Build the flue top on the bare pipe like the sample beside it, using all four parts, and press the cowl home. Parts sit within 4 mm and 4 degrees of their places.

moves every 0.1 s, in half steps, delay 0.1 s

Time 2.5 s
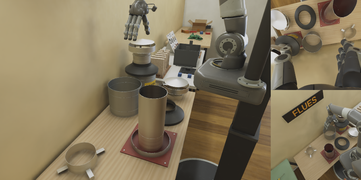C528 R505548522500600500443500418152t500408676i530590678m500590678r470590678e588456476

R502482501e499472502
R502492501
hold
hold
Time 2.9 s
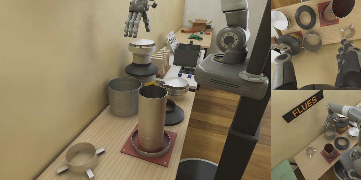C528 R505546522500600500443500418152t500408676i530590678m500590678r470590678e588450476

hold
R500498500
Rt500503500i500497500m500497500r500497500
R500498500505500497500t500511500i500489500m500489500r500489500
R498500499511500493500t500511500i500488500m500488500r500488500
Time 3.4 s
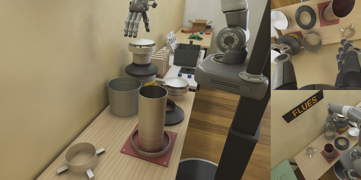C528 R505545522500600500443500418152t500408676i530590678m500590678r470590678e588450476

R493510496512502492500t500510499i500489499m500489499r500489499
R483524499512502492500t500508499i500490499m500490499r500490499
R467546502508500494500t500507500i500489500m500489500r500489500
R455568504t500506500i500488500m500488500r500488500
